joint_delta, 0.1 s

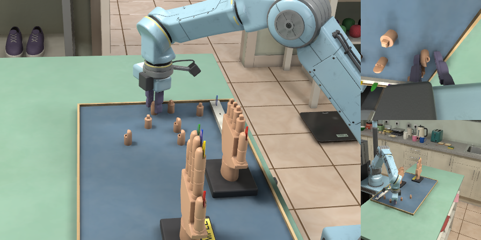R joints 37 39 -4 76 -19 77 -90, 524 -373 32, 0 1 -100, 46 -89 -1, 25. Torso joints 407. Camera 676 782 688, -15 -85 -51, -99 15 5

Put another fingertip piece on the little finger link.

R500500500500500500500475
